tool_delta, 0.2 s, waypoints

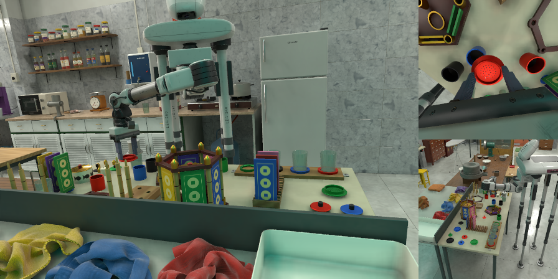R -357 306 1107, -1 100 0, -64 0 -77, 59. Base. Camera 416, -2 24 97, 100 8 0

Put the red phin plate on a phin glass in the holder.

R552481487501500500495 B500500500
